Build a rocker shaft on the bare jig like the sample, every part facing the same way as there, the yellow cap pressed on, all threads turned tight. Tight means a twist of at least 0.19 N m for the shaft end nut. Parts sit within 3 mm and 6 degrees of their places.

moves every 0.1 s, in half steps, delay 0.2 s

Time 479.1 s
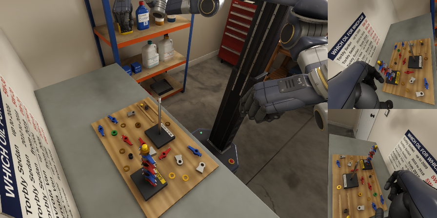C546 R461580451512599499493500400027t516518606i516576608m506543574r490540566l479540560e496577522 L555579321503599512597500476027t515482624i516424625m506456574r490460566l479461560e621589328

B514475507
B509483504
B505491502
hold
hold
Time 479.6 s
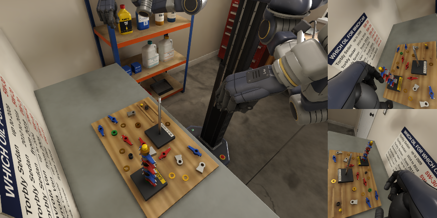C546 R447580454512599499495500400027t516518606i516576608m506543574r490540566l479540560e476577527 L544579327503599512598500478027t515482624i516424625m506456574r490460566l479461560e608589337

hold
hold
hold
hold
R501504503 L501502503
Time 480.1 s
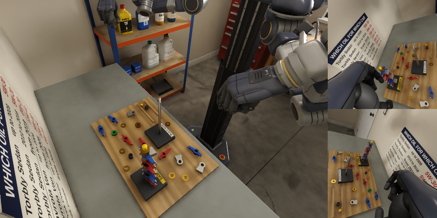C546 R447579454512599499495500400027t516518606i516576608m506543574r490540566l479540560e476577527 L545579327503599512598500478027t515482624i516424625m506456574r490460566l479461560e608588337

R504512501e499514497 L504512501e498514499
R504524501e499526497 L506526502e498528499
R504536501e499536497 L504538501e498538499
R502544501e501544498 L502546501e499544502
R501550503e501548498 L502548501e501546503
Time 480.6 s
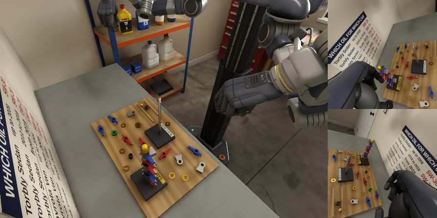C546 R447585454512599499495500400027t516518606i516576608m506543574r490540566l479540560e476583527 L545585327503599512598500478027t515482624i516424625m506456574r490460566l479461560e607594337

R501544503e501542498 L501542503e500542500
R504538501e498540499 L501538503e498540499
R504540501e499542497 L501542503e498542499
R502542501e499542497 L504542501e498542499
R502542501e499542497 L504542501e498542499
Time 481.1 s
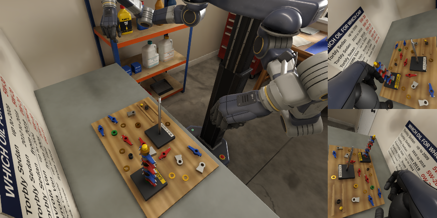C546 R447596454512599499495500400027t516518606i516576608m506543574r490540566l479540560e476593527 L544596327503599512598500478027t515482624i516424625m506456574r490460566l479461560e608604337

R502540501e499540497 L502540501e498540499
R502538501e499540497 L502538501e498538499
R501536503e499538497 L502536501e498538499
R501538503e499538497 L501538503e498538499
R502538501e498538499 L501538503e498538499
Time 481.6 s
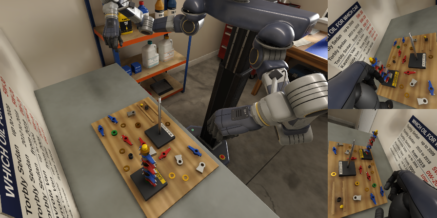C546 R447608454512599499495500400027t516518606i516576608m506543574r490540566l479540560e476604527 L544608327503599512598500478027t515482624i516424625m506456574r490460566l479461560e608615337

R504538501e499538497 L502538501e498540499
R504536501e499538497 L502536501e498538499
R502528501e497532497 L501530503e497532497
R502518501e495522496 L503518503e497522495
hold
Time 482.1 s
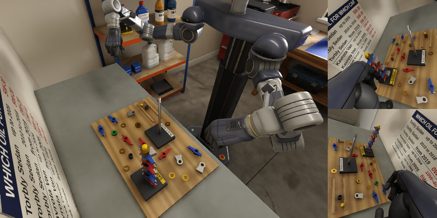C546 R447618454512599499495500400027t516518606i516576608m506543574r490540566l479540560e476615527 L544618327503599512598500478027t515482624i516424625m506456574r490460566l479461560e608626337

hold
hold
hold
R501500503
E504500
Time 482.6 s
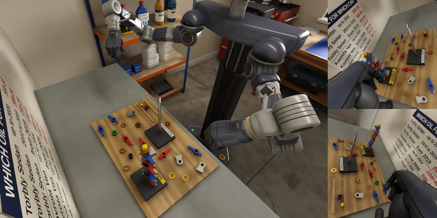C546 R447620454512599499495500400027t516518606i516576608m506543574r490540566l479540560e476618527 L545620327503599512598500478027t515482624i516424625m506456574r490460566l479461560e607629337

E523498
E549496
E570494
E569494
E548496
hold
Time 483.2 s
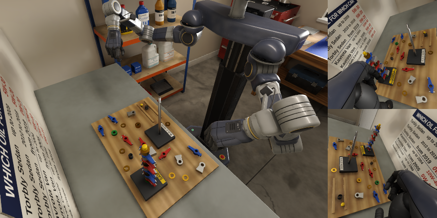C546 R447620454512599499495500400027t516518606i516576608m506543574r490540566l479540560e476618527 L544620327503599512598500478027t515482624i516424625m506456574r490460566l479461560e607629337

hold
hold
hold
hold
hold
R498510489500502500500 L497516500500498500500e510504503
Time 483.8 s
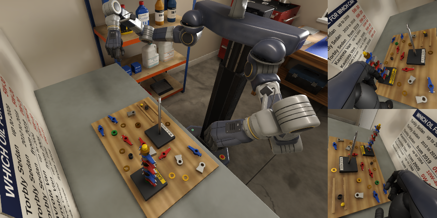C546 R447620454512599499495500400027t516518606i516576608m506543574r490540566l479540560e476618527 L544620327503599512598500478027t515482624i516424625m506456574r490460566l479461560e607629337

R493524475500504497500 L494534501503494500500e525510506
R487542463499508494500 L490554500506488499500e536518512
R483560455499514492500 L487570500510482500500e543524517
R480576453499522492500 L486588499514476498500e541538525
R476588455498526489500 L486596499516470499500e525554533
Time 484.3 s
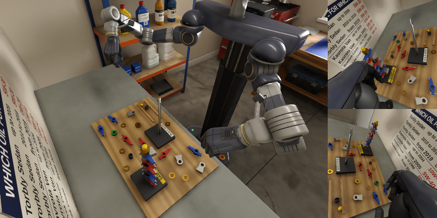C546 R445627448515599498491500400027t516518606i516576608m506543574r490540566l479540560e475620524 L542629327503599515599500485027t515482624i516424625m506456574r490460566l479461560e612631338

R477594458497526488500 L484596501516468502500e515566541
R477596458495528486500 L484596501516468502500e508566546
R480590450494530488500 L486594499516468502500e506562549
R480582440494530488500 L487594498516466502500e497566558
R480576430492530487500 L488598499515468503500
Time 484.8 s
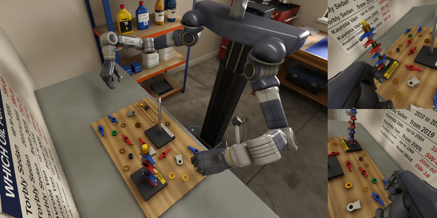C546 R439652434526596491467500406027t516518606i516576608m506543574r490540566l479540560e477633519 L537655327496595530599500513027t515482624i516424625m506456574r490460566l479461560e619646348

R480570426492528487500 L487598500515468503500
R481566421493528490500 L489594502514472505500
R481564421492528491500 L490584500511476506500
R482560427492524491500 L493566500506484505500
R485554437492520494500e499512454 L496546502503492502500
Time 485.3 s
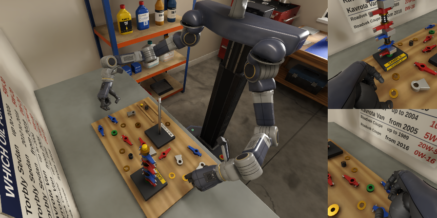C546 R434672413534591477443501418027t516518606i516576608m506544574r490540566l479540560e478643507 L533681327482590541591500541027t515482624i516424625m506456574r490460566l479461560e618662365

R488546452494514498500e499506464 L499524502500496500500
R493536470496508499500
R498518486
R500504497
hold
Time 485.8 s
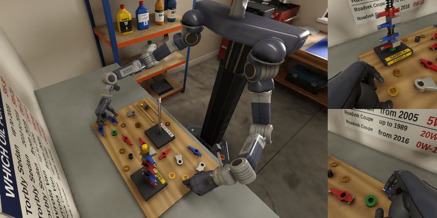C546 R431685399535588468433500426027t516518606i516576608m506544574r490540566l479540560e479646496 L532690327478588541589500546027t515482624i516424625m506456574r490460566l479461560e617666371

hold
L502500501
hold
R502496501
R503494502
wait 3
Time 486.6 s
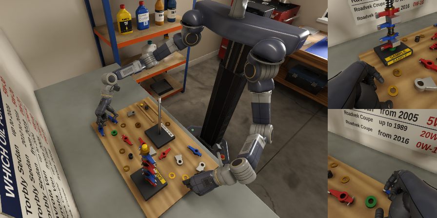C546 R430685399534588468433499426027t516518606i516576608m506544574r490540566l479540560e479646496 L532690327478588541589500546027t515482624i516424625m506456574r490460566l479461560e617666371

Rt500499501i499501502
Rt502495508i499507510
Rt501486516i498518516
Rt500477515i500523513
Rt497476508i501517506
Rt500484501
Rt499493499i500504499
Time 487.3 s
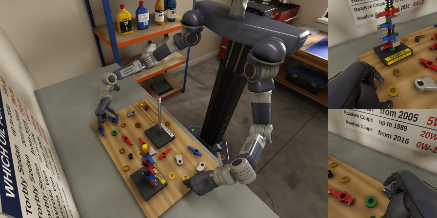C546 R430685399534588468433500426057t517499623i514599625m506544574r490540566l479540560e479646496 L532690327478588541589500546027t515482624i516424625m506456574r490460566l479461560e617666371

hold
hold
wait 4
Lt500501500i499499500
Lt500508501i499491501
Lt500518501i499481501
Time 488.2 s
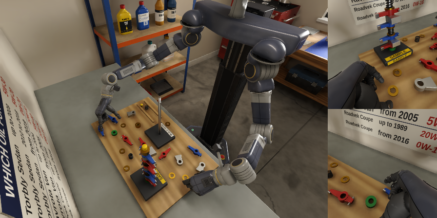C546 R430685399534588468433500426071t515488623i515605624m506544574r490540566l479540560e479646496 L532690327478588541589500546027t515482624i516424625m506456574r490460566l479461560e617666371

Lt500525499i500476499
Lt500522497i501480497
hold
hold
hold
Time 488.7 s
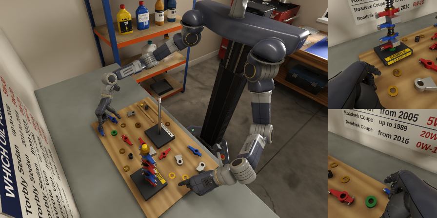C546 R430685399534588468433500426071t515488623i515605624m506544574r490540566l479540560e479646496 L532690327478588541589500546069t515510623i515395624m506456574r490460566l479461560e617666371

Lt500501500
hold
R502500501t500512502i500488502 Lt500487502i500513502
R503502500t500517502i500483502 Lt500483500i499518498
R502504497t500515501i500485501 Lt500484497i500516496
R502506497t500510500i500489500 Lt500489490i500513486
R502506497t500509500i500490500 Lt501488484i501511485
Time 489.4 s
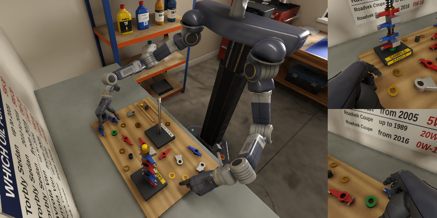C546 R431685399534588468433500426051t515501625i515591626m506544574r490540566l479540560e479647496 L532690327478588541589500546050t515498624i515410624m506456574r490460566l479461560e617666371

R504504498t500503500i500498500 Lt501490487i501510489
R504504498t500511499i501492499m500500499r500500499l500500499 Lt500496497i500500499
R504504495t500502500i500496500m499500500r500499500 Lt500493498i501506497m500500498r500500498l500500499
R504506495t500503500i500495500m499500500 Lt500498498i500503499m500501500r499500500l501500500
R504504498t500503500i500496500m500500501 Lt500499497i500501499m500500501
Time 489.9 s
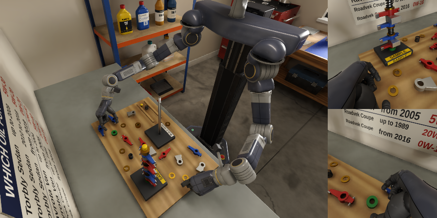C546 R431687398534588468433500426036t515511625i515582625m506544574r490540566l479540560e479647495 L532690327478588541589500546029t516484609i516424609m506456574r490460566l479461560e617666371

R504504498t500515498i501485498m501500498r500501498l500500499 Lt500500498i500500501m500500501r500500501l500500501
R502504497t500500499i500499500m501500500r500501500l500500501 Lt500497499i500504499r500500499l500500499
R502506497t499498500i499504500 Lt500500499i500501500r500499500l500499500
R502504497t500494501i499508501 Lt501499500l501500500
R504504498 Li500498500r500500501l500500501
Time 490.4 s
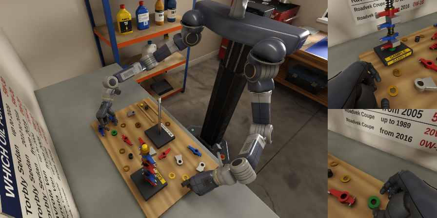C546 R431689397534588468433500426022t515520624i516571625m507543573r490540565l479539559e480647494 L532690327478588541589500546022t516480606i517429607m506457574r490460566l479461559e617666371

R504504498
R504506498
R502506497
R504510495
R510520493
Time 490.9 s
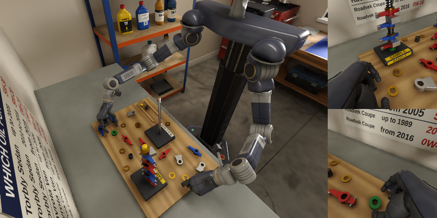C546 R432690396534588468433500426029t515516625i515577626m507543574r490541566l479540560e480648493 L532690327478588541589500546022t517479606i517427607m506457574r490460567l478461560e617666371

R513526492
R508522496
R504514498
hold
R502500501
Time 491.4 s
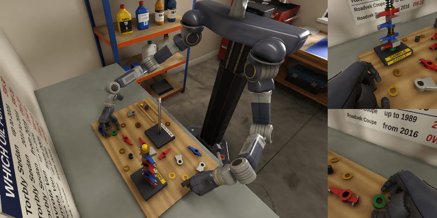C546 R434696394534588468433500426029t515516625i515577626m507543574r490541566l479540560e482650491 L532690327478588541589500546022t517479606i517427607m506457574r490460567l478461560e617666371

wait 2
Rt499506500i500494500
hold
Ri500494500
Rt499506500i500494500
Rt499506500i500494500
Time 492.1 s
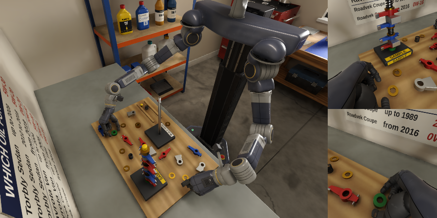C546 R434696394535588468433500426023t516519625i515572626m507543574r490541566l479540560e482650491 L532690327478588541589500546022t517479606i517427607m506457574r490460567l478461560e617666371

Rt499506500i500493500
Rt499507499i500493499
Rt499505499i500496499
Rt500510498i501493498m500500499r500500499l500500499
Rt500514497i502489497m500500497r500500497l500500497
R502498501t500515496l501500497
R502490501t500515496i502488496m500500497r500500497
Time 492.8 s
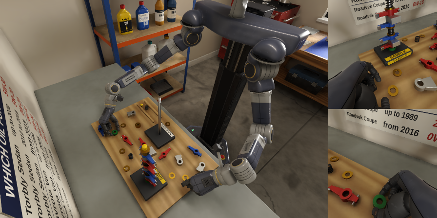C546 R434696394535588468433500426017t516522625i515565626m507543574r490541566l479540560e482650491 L532690327478588541589500546022t517479606i517427607m506457574r490460567l478461560e617666371

R502478501500500500500i502487496m500500497r500500497l501501498
R504466501t500506499m500500497l500500498
R513456502t500502500i500499500m500500497r500500497l500500498e489488512
R524444501t499495503i498506504m499500505r500500505l500499504e489486519
R537432500500498500500t499497503
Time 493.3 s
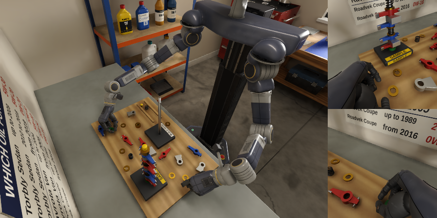C546 R434691394534588468433500426000t516537621i517552622m507544568r490540561l479540555e480648493 L532690327478588541589500546022t517479606i517427607m506457574r490460567l478461560e617667371

R553424499500496500500t499499502i499502502
R547442500t500504500i501495500
R522474501t500506500m500500501
Ri500495500
Rt500504500i500496500
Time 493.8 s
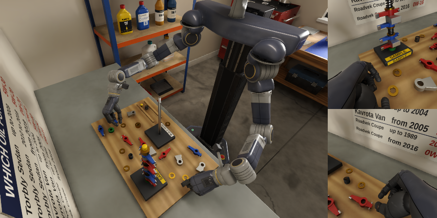C546 R444676394534589469434500425000t515535624i516556626m506543574r490540566l479539559e479647497 L532690327478588541589500546022t517479606i517427607m506457574r490460567l478461560e617667371

R495500504t500492500i499510500
R484502511500498500500t500483500i498518500
R467506521500494500500t500481500i499520500
R448512526500488500500
R439520529500486500500
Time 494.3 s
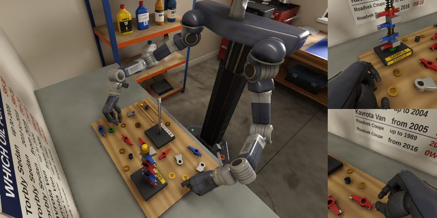C546 R443676394535588469434500425005t515532625i516561626m506543574r490540566l479539560e479646497 L532690327478588541589500546022t517479606i517427607m506457574r490460567l478461560e617667371

R437528531500484500500
R444530528500486500500
R459528522499490502500
R477520515499494502500
R490508507
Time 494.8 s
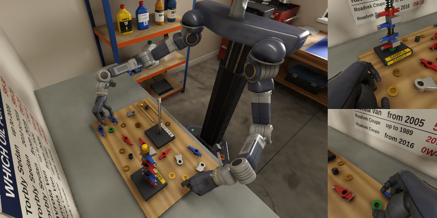C546 R427682401539588474444500417024t515519624i515573626m506544574r490540566l479539560e475642492 L532690327478588541589500546022t517479606i517427607m506457574r490460567l478461560e617667371

hold
hold
R514522488
R525546476
R527548477
